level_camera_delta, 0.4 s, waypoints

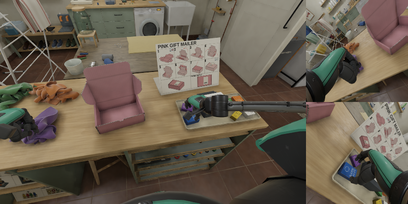R 199 499 397, 13 98 13, -32 -9 94, 60, tips 15 10 125, 24 84 126, 6 84 125, -10 40 66, -21 39 59. L -388 378 219, -2 99 14, 17 14 -98, 0, tips 21 -44 80, 17 -47 124, 6 -44 75, -10 -40 66, -23 -39 60. Base. Head -19 46. Camera 573, 1 73 68, 100 -1 0

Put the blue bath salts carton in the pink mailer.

R501549500500501500501t500500500i500500500m500500500r500499500l501500500 L500500500t500501500i500499501m500500500r500500500l500500501 B500500500 E500500
